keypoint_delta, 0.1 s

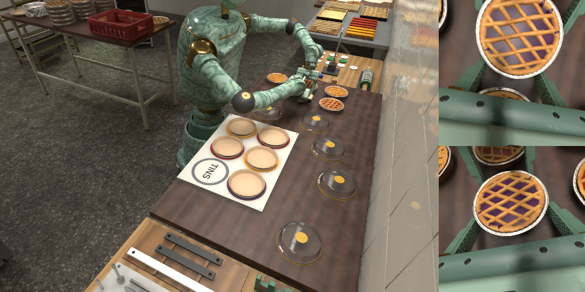R 413 763 1247, 33 70 64, 89 -1 -45, 110. L 451 774 1323, -22 87 -45, -90 0 44, 80. Base. Camera 790, 0 66 75, 100 0 0

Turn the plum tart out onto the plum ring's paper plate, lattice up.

R502492505501499499501499500 L500500499504500498496500503 B500500500
